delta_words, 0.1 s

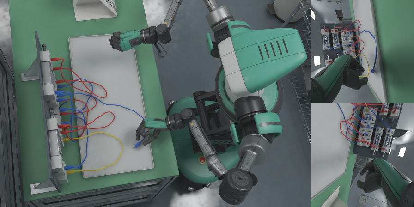R 21 1437 838, -62 53 58, -70 -3 -72, 8, tips 15 31 124, 16 64 125, 7 44 74, -10 40 66, -22 39 59. L 150 1535 433, -44 63 -64, 84 2 -55, 8, tips 15 -30 124, 15 -63 125, 7 -44 74, -9 -40 66, -22 -39 59. Base. Camera 1592, 12 93 36, 99 -13 0

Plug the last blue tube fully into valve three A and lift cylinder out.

R right 0t500499500i500501500m500500499r500500499l500499500 L left 3 away 7 tipaway 2 cw 5 tipright 1 close 1t500501500i500500500m500500500r500500500l500500500 B500500500
